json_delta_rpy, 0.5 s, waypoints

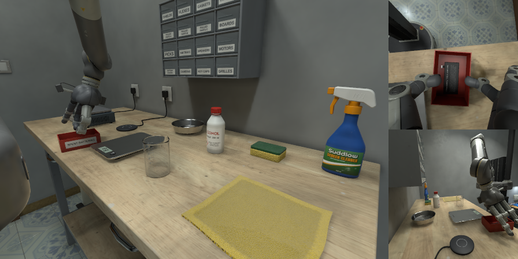R 369 498 936, -38 6 -92, 15 99 0, 48, tips 0 -37 158, 30 122 160, 0 35 160, -30 124 157. Camera 151 -307 1147, 70 65 -29, 68 -73 -1

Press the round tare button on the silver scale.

{"arm": {"position": {"x": 5.1, "y": -45.5, "z": 33.8}, "rotation": {"roll": 4.2, "pitch": -9.3, "yaw": 9.1}, "grip": 0.31, "thumb": {"thumb_x": 0.0, "thumb_y": 0.1, "thumb_z": 0.6}, "index": {"index_x": 0.0, "index_y": 4.0, "index_z": -4.0}, "middle": {"middle_x": 0.0, "middle_y": 0.6, "middle_z": 0.5}, "ring": {"ring_x": 0.0, "ring_y": 0.2, "ring_z": -0.2}}}
